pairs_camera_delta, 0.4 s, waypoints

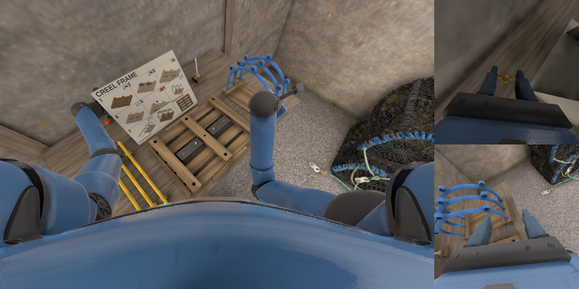R 246 -158 605, 53 -21 82, 57 81 -16, 66. L -548 -211 870, 18 -29 94, 97 23 -12, 39. Base. Head 0 63. Camera 725, 0 -45 -89

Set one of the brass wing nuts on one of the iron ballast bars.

R: position x=+0 y=+0 z=+0 | L: position x=-31 y=-35 z=-89 rotation rx=+16.3 ry=+4.7 rz=-14.7 grip=-39 | base forward=+0 left=+0 turn_left=+0.0 | head pan=-0.1 tilt=+0.0
